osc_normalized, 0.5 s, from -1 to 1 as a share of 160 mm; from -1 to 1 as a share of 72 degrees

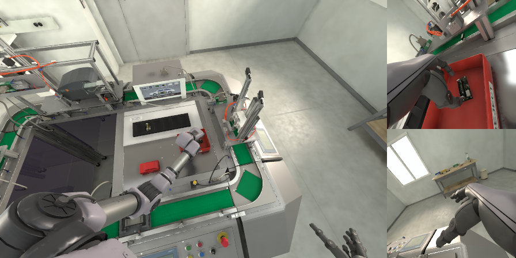R 442 -377 299, 77 37 -51, 45 -89 3, 96, tips 15 -12 123, 26 105 124, 5 106 125, -16 106 122, -40 102 103. L 571 261 22, 12 11 -99, -98 14 -10, 38, tips 15 -10 124, 24 -83 126, 5 -44 73, -11 -40 65, -27 -38 58. Base. Head 36 60. Camera 214 39 885, 41 29 -87, 59 -81 0

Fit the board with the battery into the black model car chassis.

[0.000, 0.000, 0.000, 0.000, 0.000, 0.000, -1.00, 0.000, 0.000, 0.000, 0.000, 0.000, 0.000, 0.000, 0.000, 0.000, 0.000, 0.000, 0.000, 0.000, 0.000, 0.000, -0.123, 0.349, 0.321, 0.003, -0.163, 0.127, 0.21, 0.000, 0.000, 0.000, 0.000, 0.000, 0.000, 0.000, -0.003, 0.006, 0.001, 0.000, 0.008, 0.001, 0.002, 0.006, 0.000, 0.000, 0.000, 0.000, 0.000]
